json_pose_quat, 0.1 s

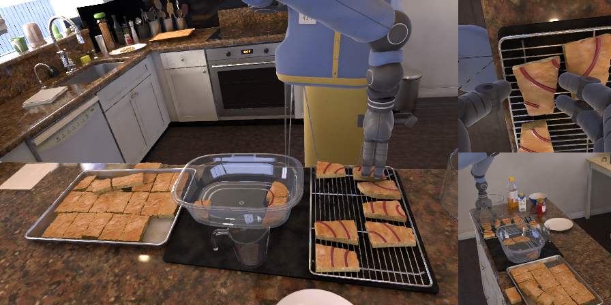R 479 238 62, 0 0 -100, 99 14 0, 56, tips 0 -40 177, 15 39 178, -15 38 178. Base. Camera 1229 297 615, -67 -49 -55, -50 85 -15
{"arm": {"position": [0.479, 0.238, 0.062], "rotation": [0.000, 0.657, 0.754, 0.001], "gripper": 0.056, "thumb": [0.000, -0.040, 0.177], "index": [0.015, 0.039, 0.178], "middle": [-0.015, 0.038, 0.178]}, "base": [0.000, 0.000, 0.000]}

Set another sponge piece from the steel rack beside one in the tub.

{"arm": {"position": [0.478, 0.238, 0.058]}}
